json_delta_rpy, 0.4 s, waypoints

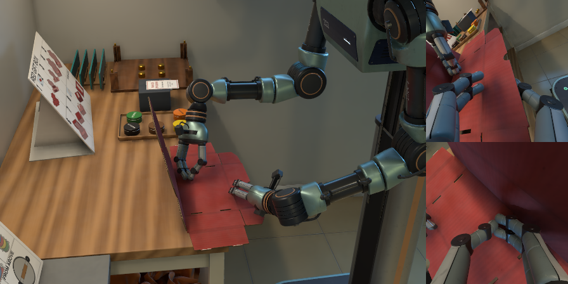R 482 -74 21, 20 52 -83, 77 -61 -19, 0, tips 0 -7 146, 12 5 147, -12 1 142. L 341 26 5, 24 -86 -44, -80 9 -60, 44, tips 0 31 145, 12 -30 147, -12 -30 147. Base. Camera 618 1152 834, -14 -86 -50, -99 16 0

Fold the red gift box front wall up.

{"right": {"position": {"x": -6.4, "y": 1.5, "z": -10.4}, "rotation": {"roll": 0.1, "pitch": 1.0, "yaw": 0.1}, "thumb": {"thumb_x": 0.0, "thumb_y": 3.8, "thumb_z": -1.8}, "index": {"index_x": 0.0, "index_y": -2.4, "index_z": -1.1}, "middle": {"middle_x": 0.0, "middle_y": 4.0, "middle_z": 5.0}}, "left": {"position": {"x": 11.4, "y": -2.0, "z": 26.8}, "rotation": {"roll": 1.4, "pitch": 7.0, "yaw": -4.4}, "thumb": {"thumb_x": 0.0, "thumb_y": -0.4, "thumb_z": 0.3}, "index": {"index_x": 0.0, "index_y": 0.0, "index_z": 0.1}, "middle": {"middle_x": 0.0, "middle_y": 1.1, "middle_z": -0.6}}, "base": {"forward": -0.1, "left": 0.1, "turn_left": 0.0}}
